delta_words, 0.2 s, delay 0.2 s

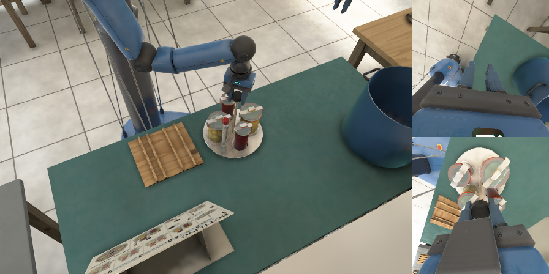R 108 795 692, 1 100 1, 93 0 -36, 38. L 548 706 1104, 0 100 0, 66 0 -75, 28. Base. Camera 1013, 0 83 55, 100 0 0

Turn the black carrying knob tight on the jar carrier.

R right 2 cw 48 tipleft 1 close 38 L right 1 down 1 B500500500
